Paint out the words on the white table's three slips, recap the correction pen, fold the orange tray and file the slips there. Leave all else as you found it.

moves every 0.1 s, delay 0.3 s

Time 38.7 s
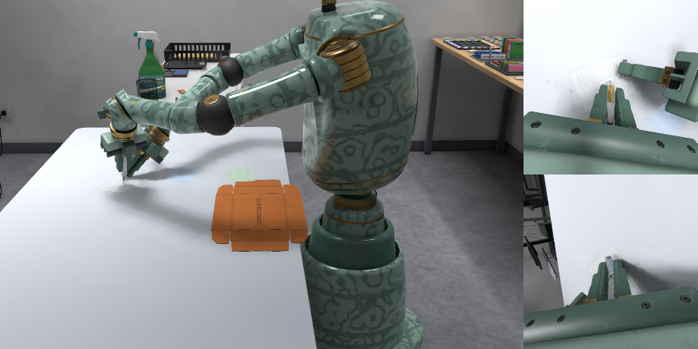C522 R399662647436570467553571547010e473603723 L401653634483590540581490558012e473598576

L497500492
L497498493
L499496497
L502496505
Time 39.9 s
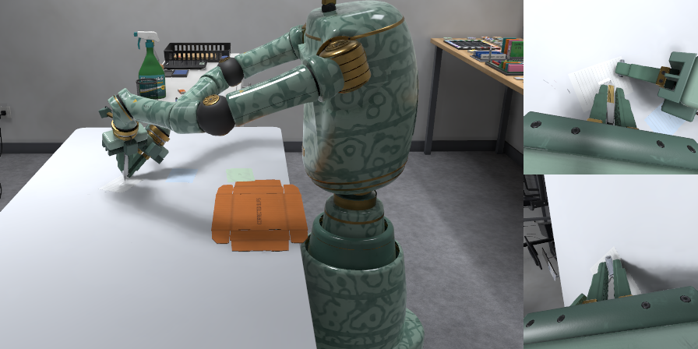C522 R399662647436570467553571547010e473603723 L402653636483590540581490558012e473598576

L497500491
L497500492
L497500493
L497498494
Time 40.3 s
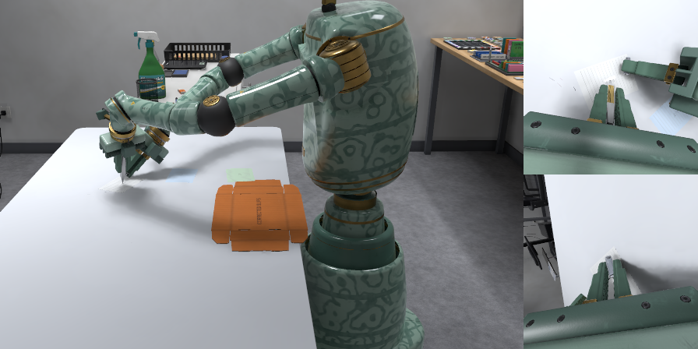C522 R399662647436570467553571547010e473603723 L401653632483590540581490558012e473598575

L498496496
hold
hold
hold
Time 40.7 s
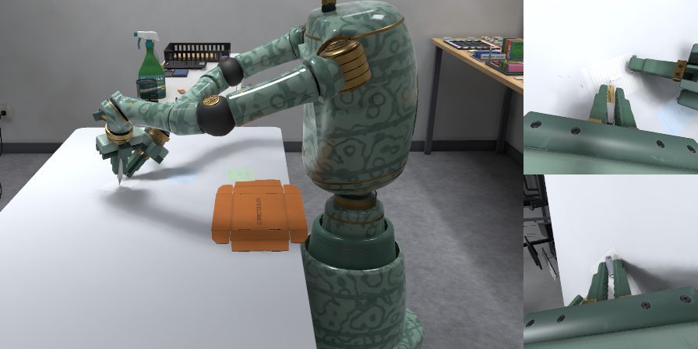C522 R399662647436570467553571547010e473603723 L399652630483590540581490558012e473597574

L503499506
L506499513e499497501
L508500515
L507500513
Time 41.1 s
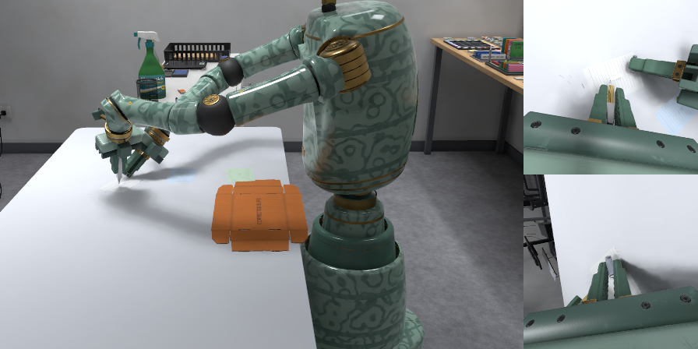C522 R399662647436570467553571547010e473603723 L400652630482590540581490558012e473597575

L504502507
L501504500
L498503495
L497500492
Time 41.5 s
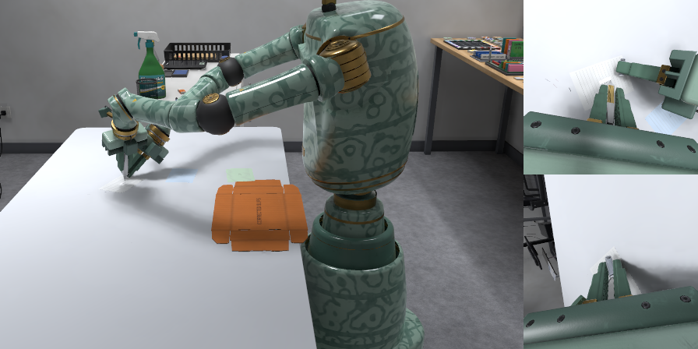C522 R399662647436570467553571547010e473603723 L403652636482590540581490558012e473597575

L497500492
L497500492
L497500492
L497500492
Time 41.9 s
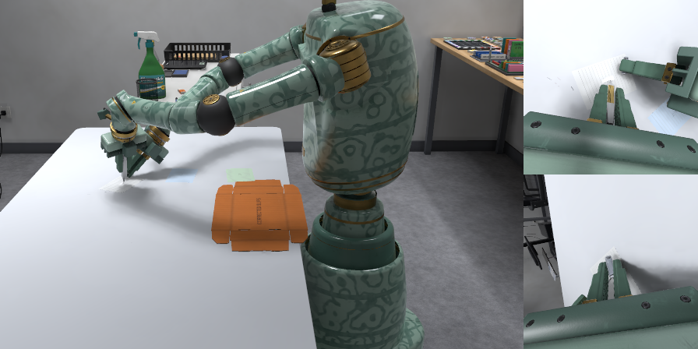C522 R399662647436570467553571547010e473603723 L401653633483590540581490558012e473597574

L497498494
L499496497
L502496505
L506499512
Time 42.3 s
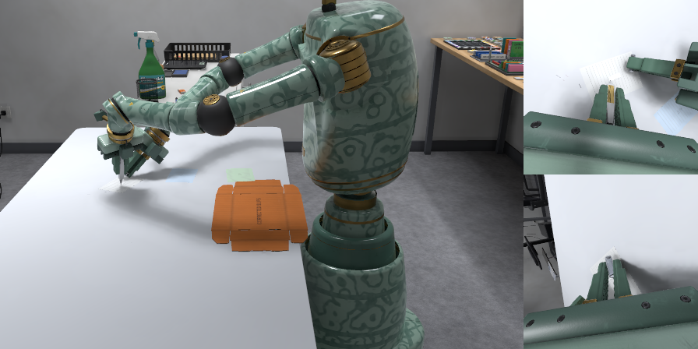C522 R399662647436570467553571547010e473603723 L400653630483590540581490558012e473597574

L507500515
L507500514
L504501507
L501503500
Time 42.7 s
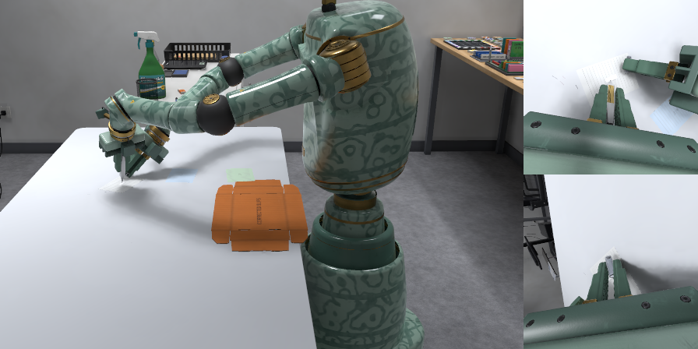C522 R399662647436570467553571547010e473603723 L402652634482590539581490558012e473597574

R501503500 L498503495
L497501493
R501502500 L497500492
L497500491
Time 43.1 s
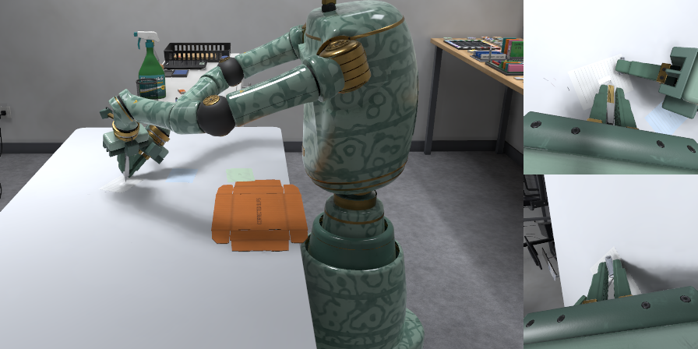C522 R399662647436569467553571547010e473603723 L403653635483590540581490558012e473598575

L496500491
L497500492
L498498494
L499496497
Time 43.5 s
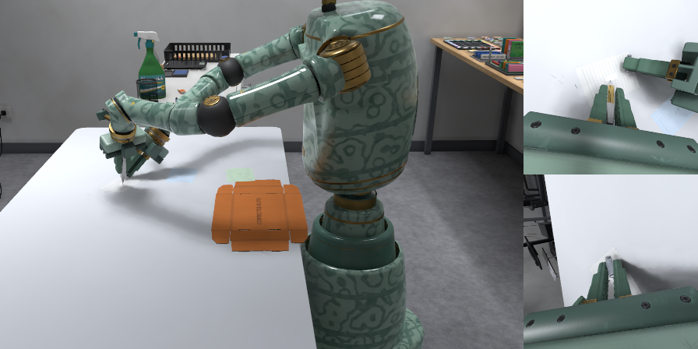C522 R399662647436570467553571547010e473603723 L401653631483590540581490558012e474598574

L502496505
L505498511
L507500514
L507501514
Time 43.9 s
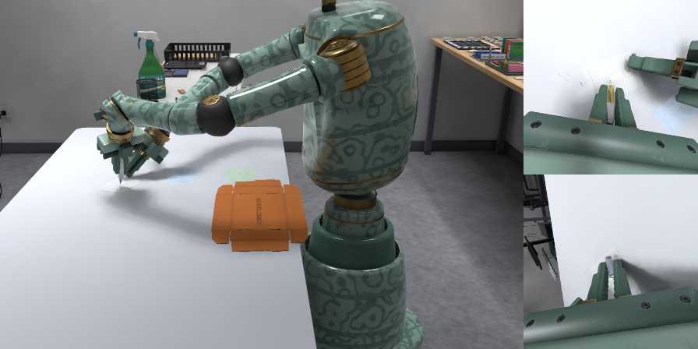C522 R399662647436570467553571547010e473603723 L401652630483590540581490558012e473597573

L504502508
L501503501
L499502495
L497500492
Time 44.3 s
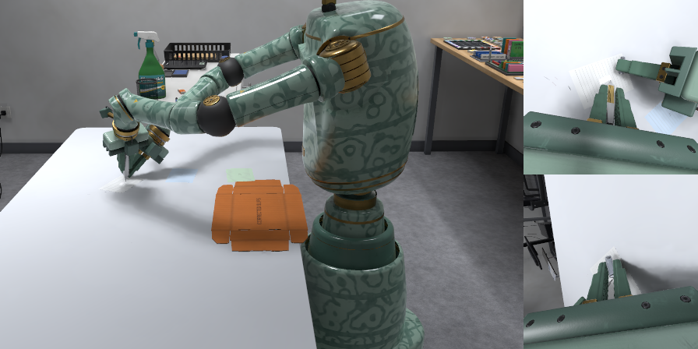C522 R399662647436570467553571547010e473603723 L403652635482590539581490558012e473598574

L497500492
L497500493
L498498494
L498495496
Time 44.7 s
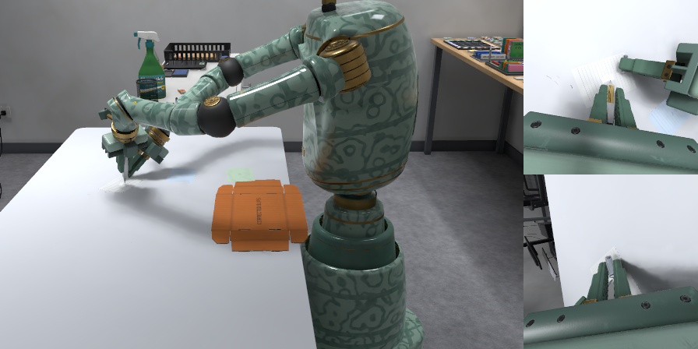C522 R399662647436570467553571547010e473603723 L402653633483590540581490558012e474598574

L499490500
L499487503
L499487503
L500490503
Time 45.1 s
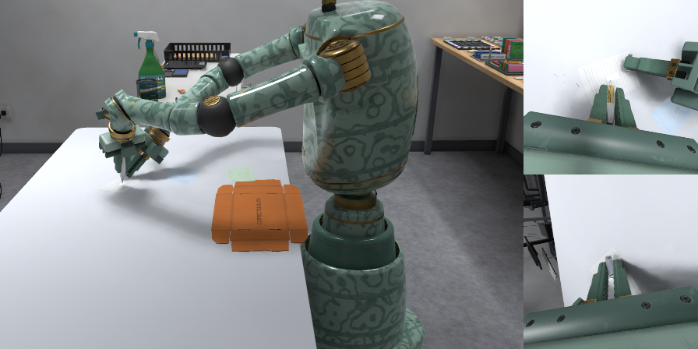C522 R399662647436570467553571547010e473603723 L401651631483590540581490558012e474598573

L500495502
L500498501
hold
hold
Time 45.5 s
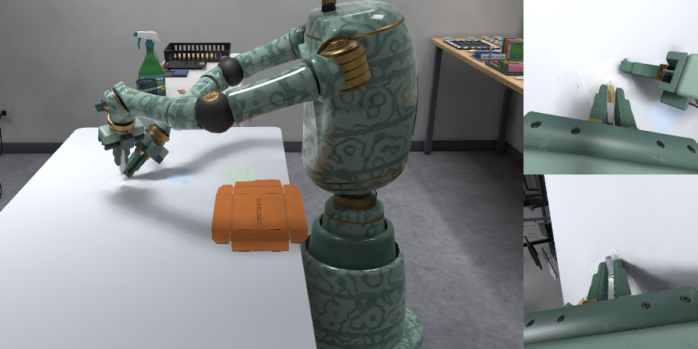C522 R399662647436570467553571547010e473603723 L401647632483590540581490558012e473595573

R508487503 L508485503500500499500
R518474507500499500500 L517472507e500486484
R531475513500497500500 L532478513499501499500
R543486517500496500500 L545492518499502498500
R548493519499495500500e519509540 L550499520
